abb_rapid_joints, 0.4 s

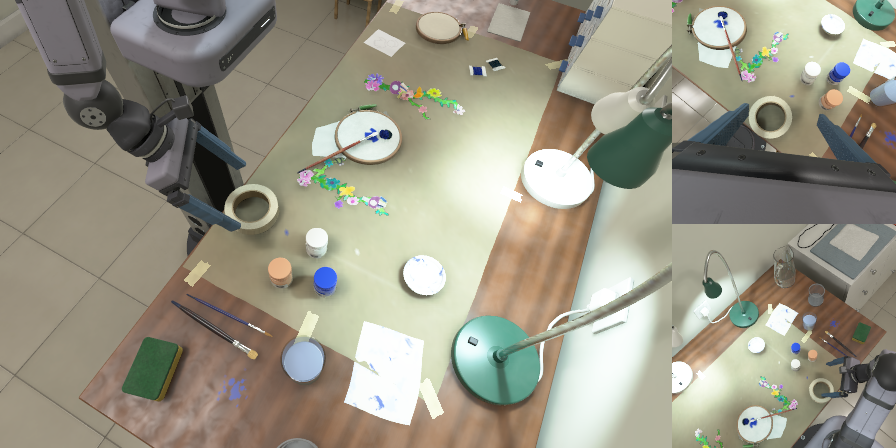R joints 76 32 135 58 39 19, 260 -206 120, 48 27 -84, 50 -86 1, 128. Torso joints 826. Camera 605 -494 773, -20 43 -88, 88 47 3
MoveAbsJ [76.0,31.6,135.4,58.1,38.5,19.3], vmax, fine, tool0;
g_MoveTo 128.0;
Set_torso [826.4];

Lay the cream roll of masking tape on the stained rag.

MoveAbsJ [79.3,37.0,135.7,61.4,35.8,11.0], vmax, fine, tool0;
